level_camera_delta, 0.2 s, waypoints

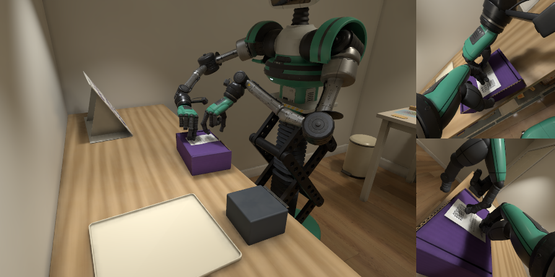R -64 387 914, 0 89 -45, 35 -42 -84, 0, tips 14 48 122, 23 51 126, 4 49 125, -10 43 56, -22 41 51. L 28 368 947, 0 100 -1, 94 0 35, 44, tips 15 -17 125, 23 -76 126, 7 -76 126, -10 -40 66, -21 -39 60. Base. Camera 475, 0 39 92, 100 -1 0

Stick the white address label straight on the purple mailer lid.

R501493497501500498500t503512495i498490496m501492496r500499501l501500501 L513506494500501500499t500500500m500500500r500500499l500500500
